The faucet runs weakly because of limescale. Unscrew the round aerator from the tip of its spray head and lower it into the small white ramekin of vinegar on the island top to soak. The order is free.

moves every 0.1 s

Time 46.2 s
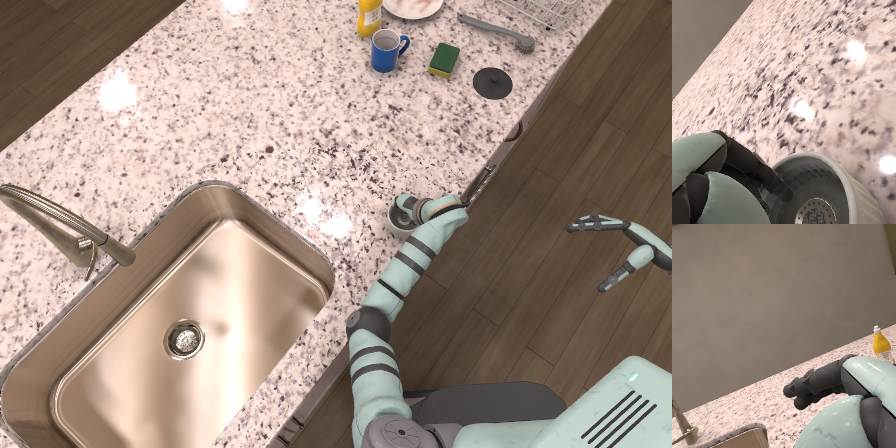C567 R596689319411538474469492595081t513490603i518589604m503590605e703717297 L543792383500600500570500429023t512485604i513437606m505464562e516763306

L499482499t500502500i500497500
L499477498t500508500i500492500
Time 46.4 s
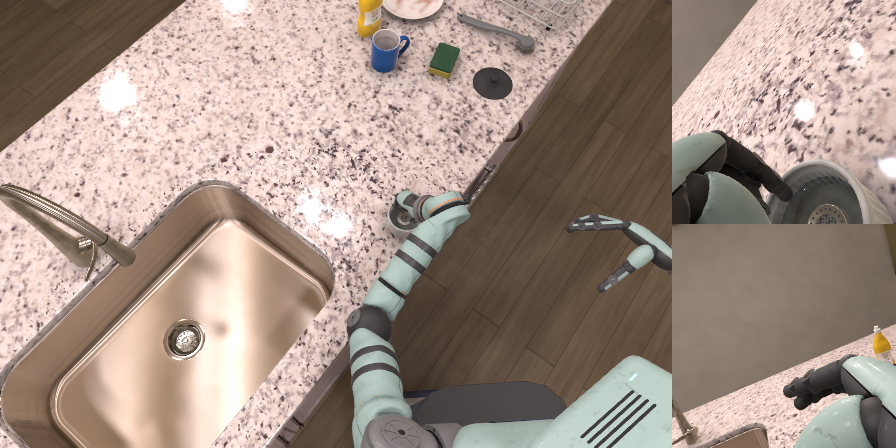C567 R596689319411538474469492595081t513490603i518589604m503590605e703717297 L543788383500600500570500429024t512486604i513436606m505464562e517762306

L499473497t500502500i500498500
L499470494t500506500i500494500
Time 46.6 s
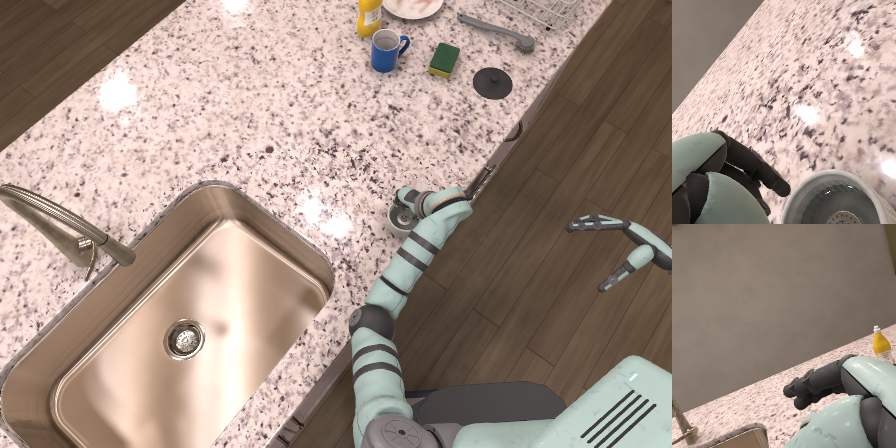C567 R596689319411538474469492595081t513490603i518589604m503590605e703717297 L543782382500600500570500429029t512489604i513432606m505464562e518762307

L498469490t500502500i500498500
L497470485t500508500i500492500e509503498
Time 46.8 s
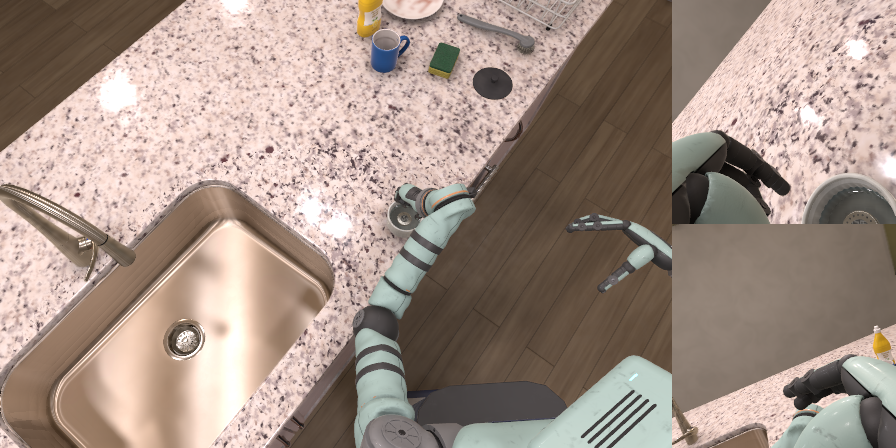C567 R596689319411538474469492595081t513490603i518589604m503590605e703717297 L542775380500600500570500429032t512491604i513430606m505464562e520762307

L497472481t500512500i500489500e512506495
L496476479t500516500i500484499e516508492
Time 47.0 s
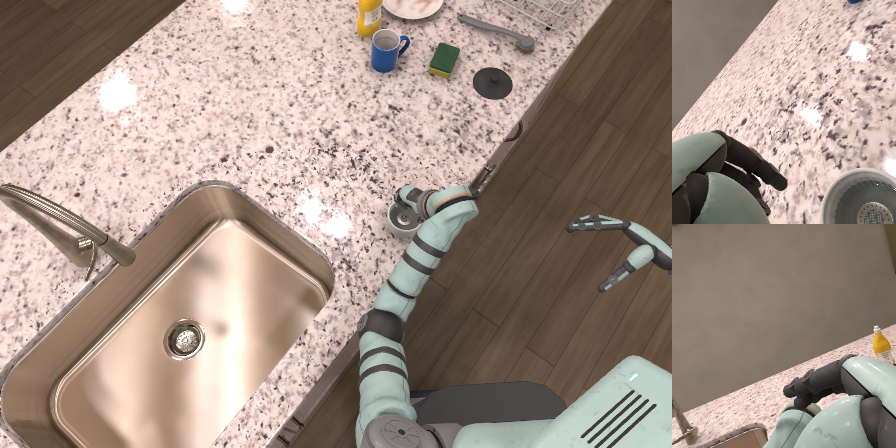C567 R596689319411538474469492595081t513490603i518589604m503590605e703717297 L542769376500600500570500429043t512498605i512422606m505464562e522764305

L496480479t501515499i501486498
L497485483
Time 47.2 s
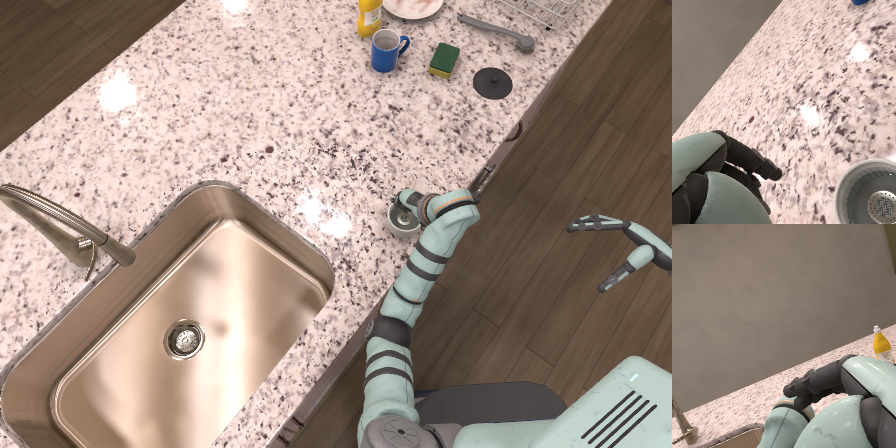C567 R596689319411538474469492595081t513490603i518589604m503590605e703717297 L541766372500600500570500429058t513508604i513412604m505464562e527766303

L498491488i500497499
L498495493
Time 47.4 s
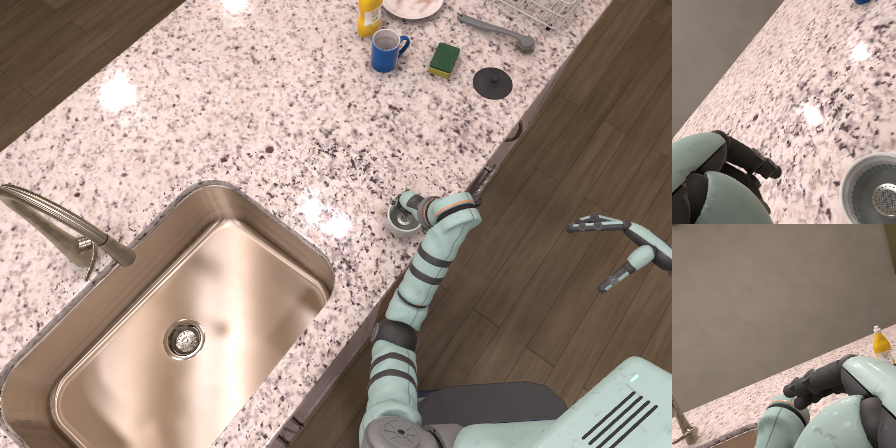C567 R596689319411538474469492595081t513490603i518589604m503590605e703717297 L541764370500600500570500429060t513510603i513412604m505464562e530767302

hold
hold
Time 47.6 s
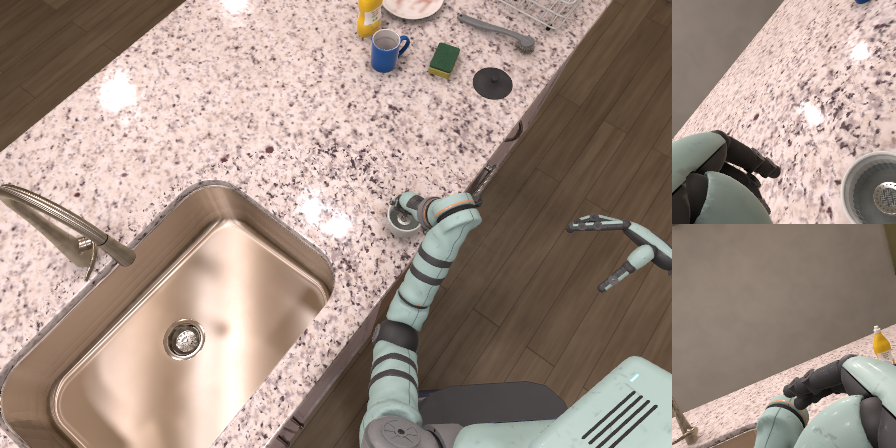C567 R596689319411538474469492595081t513490603i518589604m503590605e703717297 L541764369500600500570500429061t513511603i513411604m505464562e530767301

hold
hold
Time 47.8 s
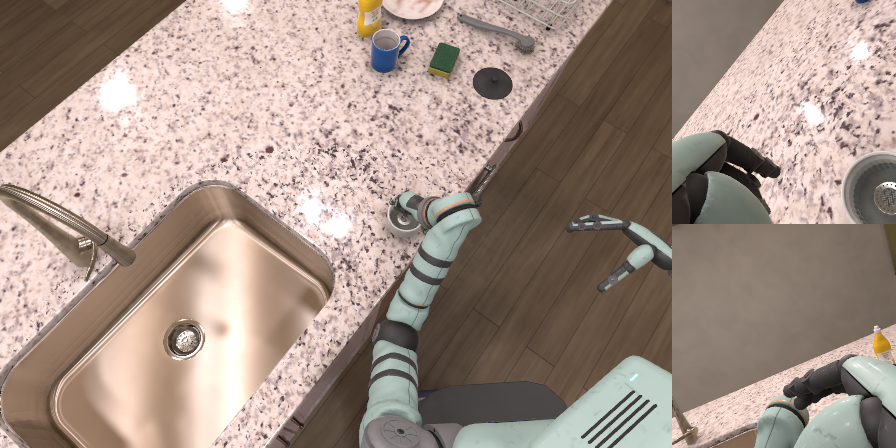C567 R596689319411538474469492595081t513490603i518589604m503590605e703717297 L541764370500600500570500429061t513511603i513411604m505464562e530767301

hold
hold
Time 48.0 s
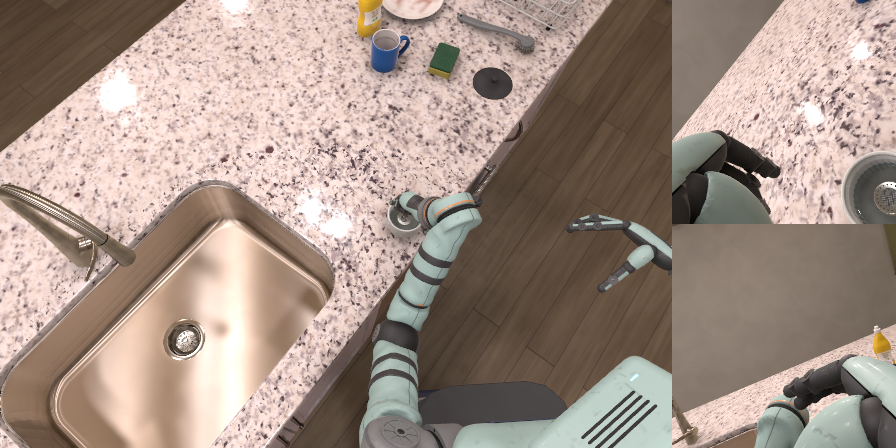C567 R596689319411538474469492595081t513490603i518589604m503590605e703717297 L541764369500600500570500429061t513511603i513411604m505464562e530767301

hold
hold
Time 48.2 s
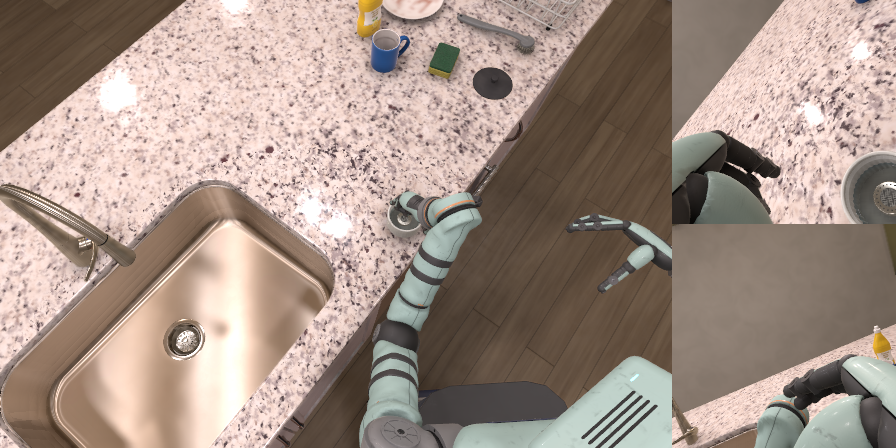C567 R596689319411538474469492595081t513490603i518589604m503590605e703717297 L541764369500600500570500429061t513511603i513411604m505464562e530767301

hold
hold
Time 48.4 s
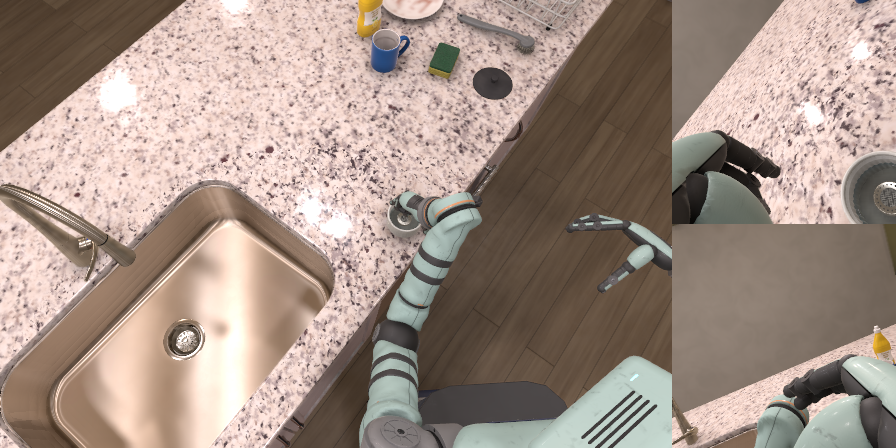C567 R596689319411538474469492595081t513490603i518589604m503590605e703717297 L541764369500600500570500429061t513511603i513411604m505464562e530767301

hold
hold
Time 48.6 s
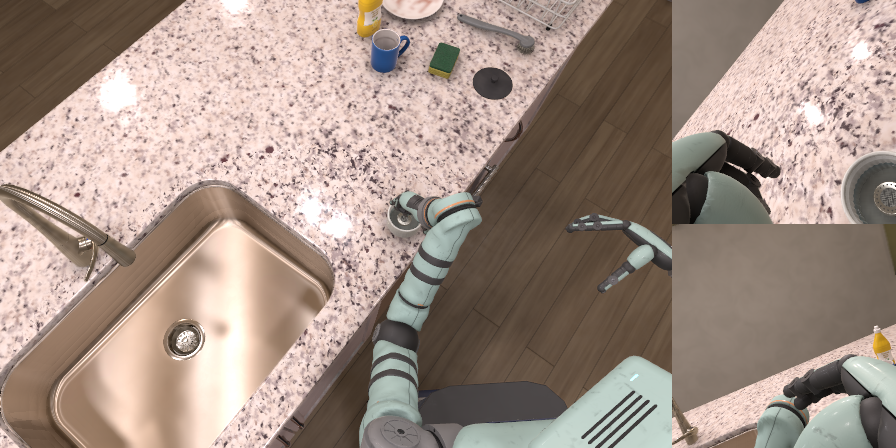C567 R596689319411538474469492595081t513490603i518589604m503590605e703717297 L541764369500600500570500429061t513511603i513411604m505464562e530767301

hold
hold
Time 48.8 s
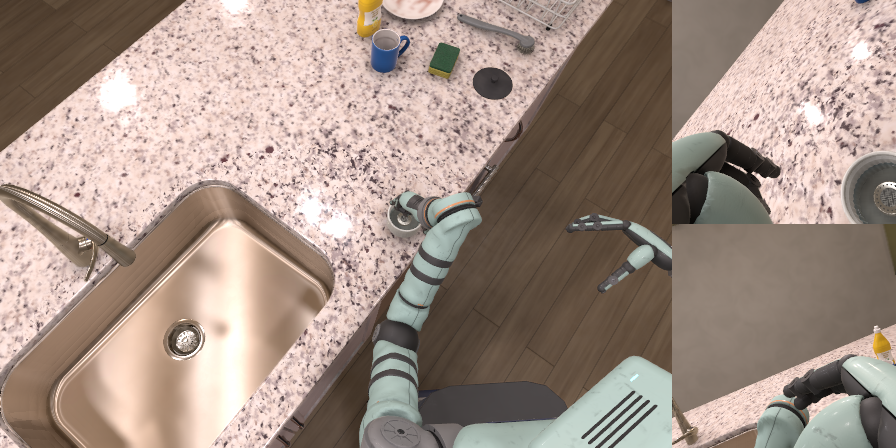C567 R596689319411538474469492595081t513490603i518589604m503590605e703717297 L541764369500600500570500429061t513511603i513411604m505464562e530767301

done
